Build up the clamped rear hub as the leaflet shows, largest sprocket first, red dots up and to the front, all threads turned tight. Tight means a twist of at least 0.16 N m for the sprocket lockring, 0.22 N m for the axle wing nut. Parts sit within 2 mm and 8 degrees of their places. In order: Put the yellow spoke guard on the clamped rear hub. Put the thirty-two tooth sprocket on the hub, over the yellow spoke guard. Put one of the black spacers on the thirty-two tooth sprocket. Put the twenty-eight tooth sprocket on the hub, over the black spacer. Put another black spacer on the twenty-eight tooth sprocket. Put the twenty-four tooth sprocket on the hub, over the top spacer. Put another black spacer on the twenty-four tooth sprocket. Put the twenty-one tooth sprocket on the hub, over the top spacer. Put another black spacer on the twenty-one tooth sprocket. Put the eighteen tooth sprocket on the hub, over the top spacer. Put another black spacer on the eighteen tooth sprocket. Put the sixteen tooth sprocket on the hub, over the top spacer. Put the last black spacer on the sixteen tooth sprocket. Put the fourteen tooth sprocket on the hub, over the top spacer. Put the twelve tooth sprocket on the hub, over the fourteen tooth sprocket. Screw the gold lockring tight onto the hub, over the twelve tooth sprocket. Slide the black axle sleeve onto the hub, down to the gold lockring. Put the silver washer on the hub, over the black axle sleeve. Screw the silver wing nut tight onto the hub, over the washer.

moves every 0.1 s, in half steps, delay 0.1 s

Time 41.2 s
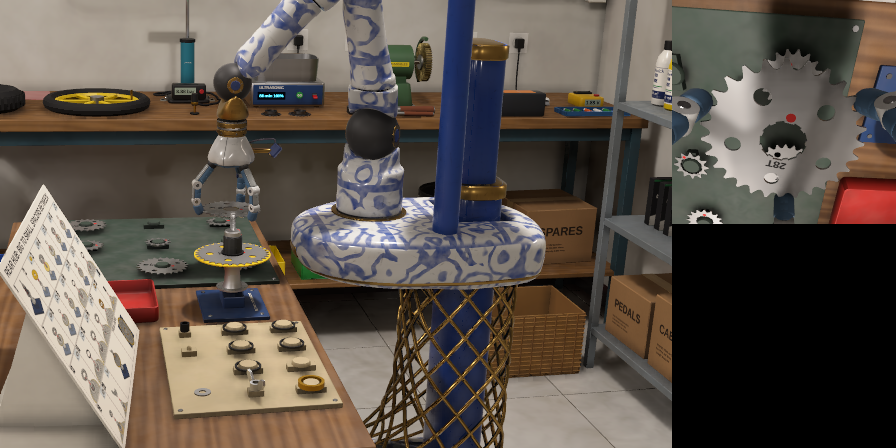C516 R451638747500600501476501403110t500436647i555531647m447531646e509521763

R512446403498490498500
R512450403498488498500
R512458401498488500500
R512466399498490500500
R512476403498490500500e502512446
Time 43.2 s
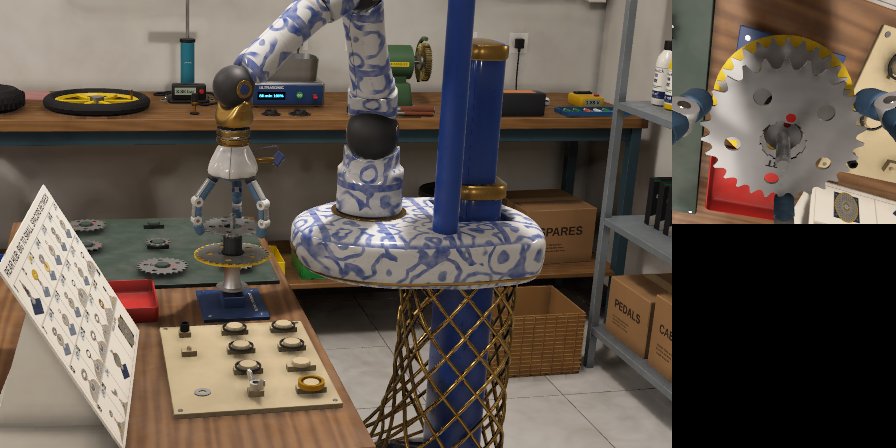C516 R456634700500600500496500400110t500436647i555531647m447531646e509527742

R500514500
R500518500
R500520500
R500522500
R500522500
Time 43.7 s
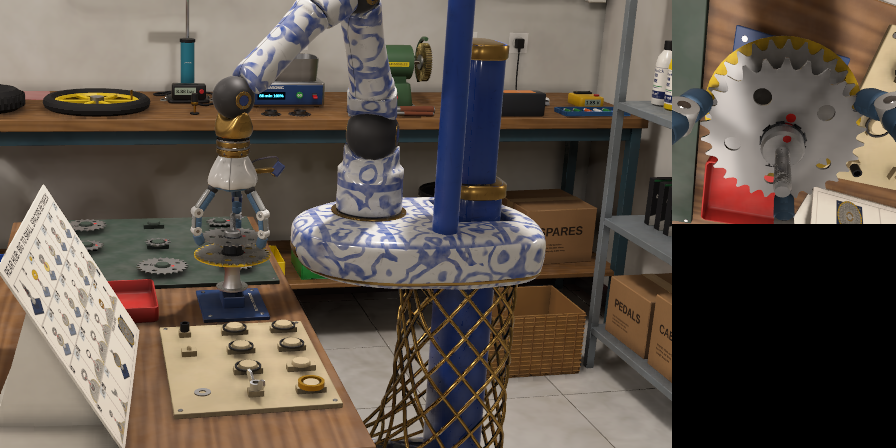C516 R456640700500600500496500400110t500436647i555531647m447531646e508528739

R500522500
R500520500t500503500i495498500m505498500
R500512502500498498500t500501500i498499500m502499500
Rt500499500i501500500m499500500
R500498500500500500500t500499500i501501500m499501500
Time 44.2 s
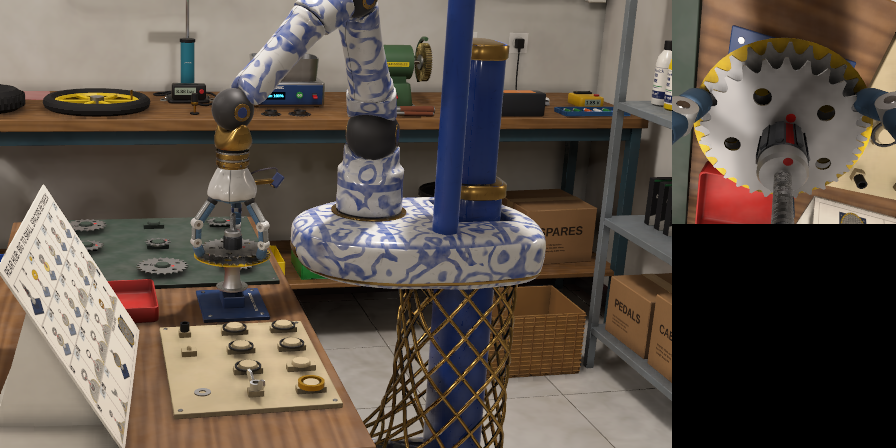C516 R455644700501600501496501400111t500435647i555531647m446531646e507530737

Rt500498500i502501500m498501500
Rt500497500i503502500m495503500
Rt500494500i505504500m493504500
Rt500496500i504503500
hold
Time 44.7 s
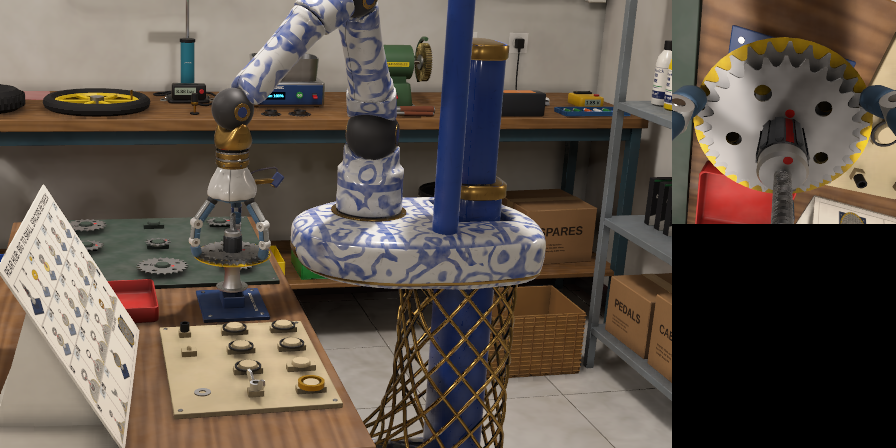C516 R456643700500600501496501400124t500430647i560535647m439535646e507530737

hold
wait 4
R500476500t500508500i496498500m505497500e511494508
R500450502500498500500t500513500i491495500m510494500
R502428502500496500500t500512500i491494500m511494500
R500420500500496500500t500507500i491494500m511494500
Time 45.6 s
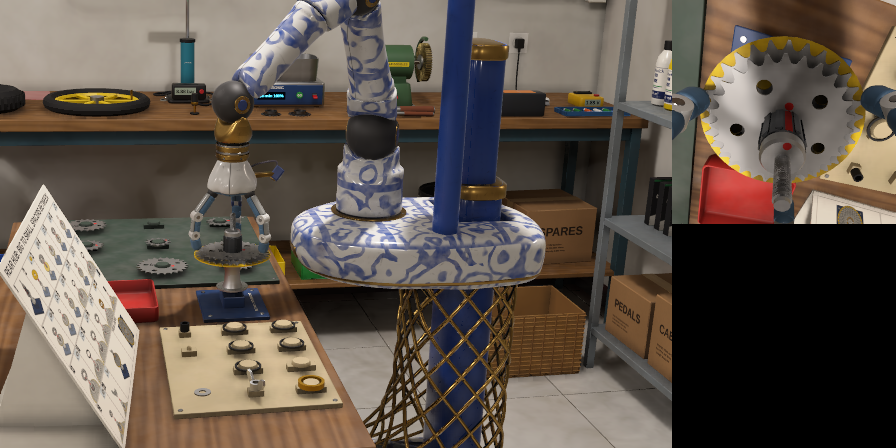C516 R456637700500600500497500400109t500439647i555532647m445532646e509527742

R501428490502494500500t500503500i490494500m511494500
R503440478502494500500t500503500i490495500m511494500
R508466459500494500500t500505500i490495500m511494500
R511486439500494500500t500508500i490494500m510494500
R515502419500494500500t500508500i490494500m510494500
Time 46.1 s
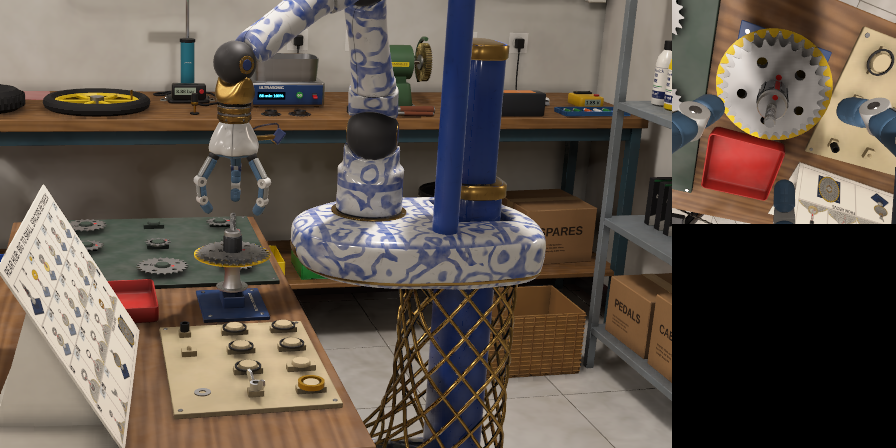C516 R457622694500600500502500400081t500447647i541524647m461523646e511526743

R515512405500494500500t500509500i489494500m509495500e501534434
R518524400498492500500t500511500i495497500m504497500e500542425
R518536400498492500500t500512500i495497500m503498500
R517548405498492500500t500501500i497498499m502499500
R517556409498492500500t500503499i492495498m507496499
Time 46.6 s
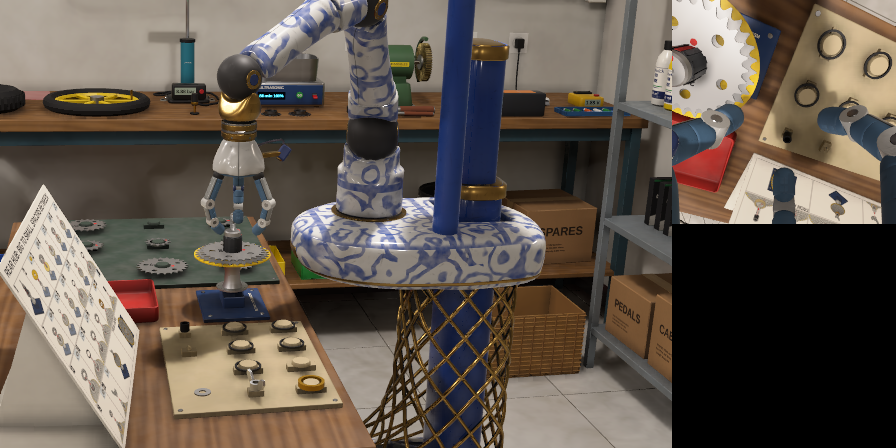C516 R461628669500600501508501400055t500462647i530517647m470517646e510538724

R516562411498492500500t500505500i499499500m501500500
R514566413496492499500t500505499i497499499m502499499
R514566413496492499500t500501501i502502501m497501501
R514566413496494499500t500501500i501501500m499500500
R514566415498494502500i502501501m498501501
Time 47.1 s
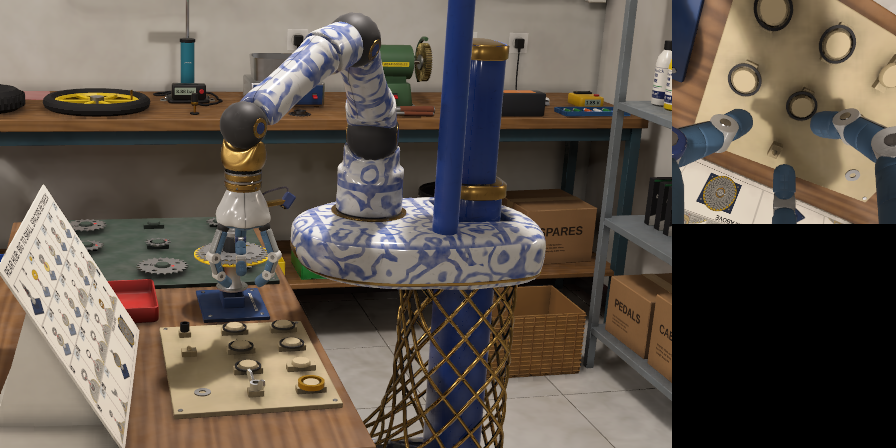C516 R465644646501600501516501401049t500465647i527516646m473516646e506556708

R513564419498492502500
R512558427t500501500
R511550437496494499500
R506536454
R502522470
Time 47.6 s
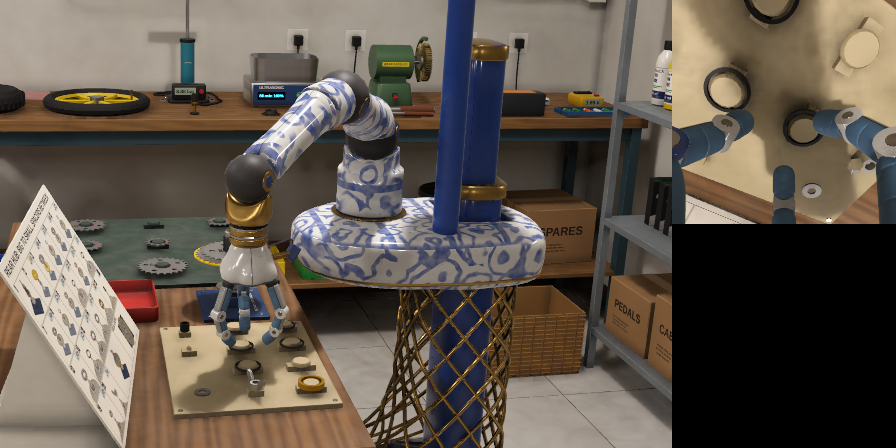C516 R469659627500600501521501402050t500467647i528516647m472516647e502578697

R502512484
R501504494
hold
hold
R498510498
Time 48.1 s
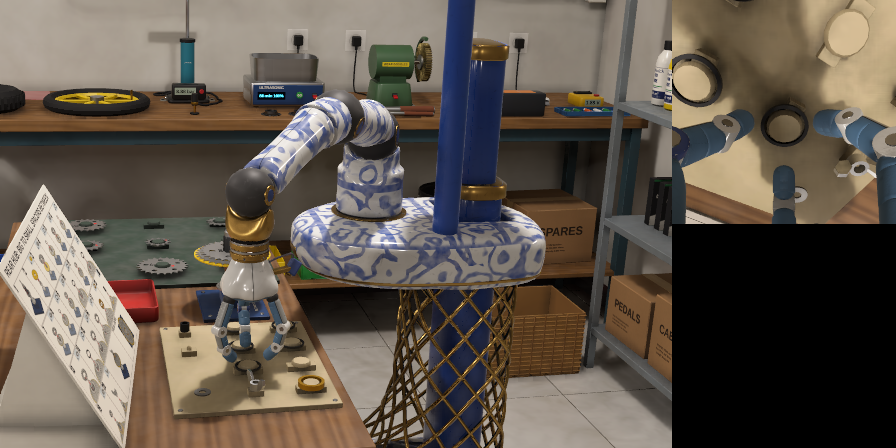C516 R469661624500600500521500402050t500467647i528516647m472516647e501581697

R498518498
R498522500
R500518500
R500516500
R500514500
